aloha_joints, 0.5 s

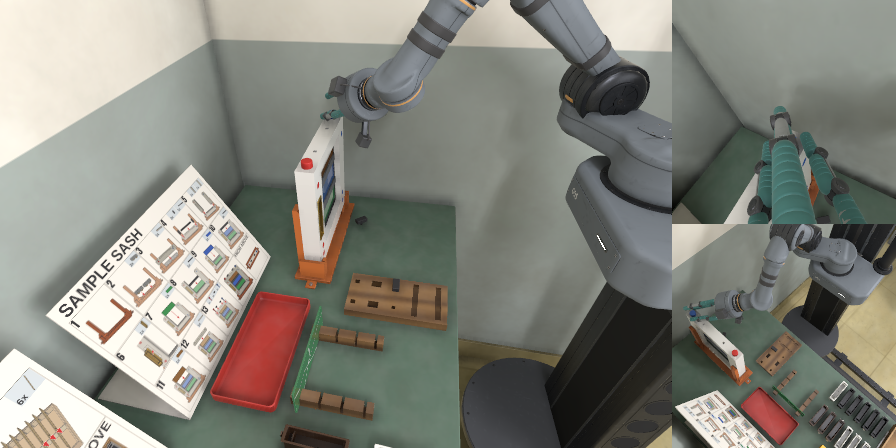R joints 64 -73 39 111 -115 62 99, 636 -294 1084, 53 -72 -46, -57 -70 44, 42. Torso joints 821. Base. Camera 478 600 1468, 14 -76 -64, -99 -15 -3
[1.111, -1.276, 0.674, 1.931, -2.003, 1.088, 1.726, 0.33, 0.821, 0.000, 0.000, 0.000]

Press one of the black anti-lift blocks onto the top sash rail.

[1.087, -1.362, 0.502, 2.087, -1.854, 1.091, 1.646, 0.33, 0.821, 0.000, 0.000, 0.000]
